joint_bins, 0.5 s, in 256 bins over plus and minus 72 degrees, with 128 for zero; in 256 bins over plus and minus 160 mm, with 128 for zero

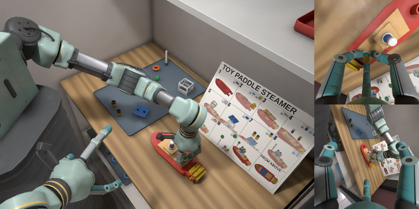R joints 50 43 -38 136 -112 79 -137, 369 -37 327, 7 84 -53, 96 8 26, 142, tips 0 -82 147, 71 41 147, -71 41 147. L joints 52 20 -46 75 95 -131 36, 567 179 67, -2 1 -100, -67 74 2, 21, tips 0 19 147, 16 -10 146, -16 -9 146. Torso joints 485. Base. Camera 597 -318 881, -17 65 -74, 97 24 -1

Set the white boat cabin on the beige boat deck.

128 128 128 128 128 128 128 255 128 128 128 128 128 128 128 128 128 132 130 126 131 136 123 134 40 128 128 128 128 128 128 128 128 128 128 128 128 128
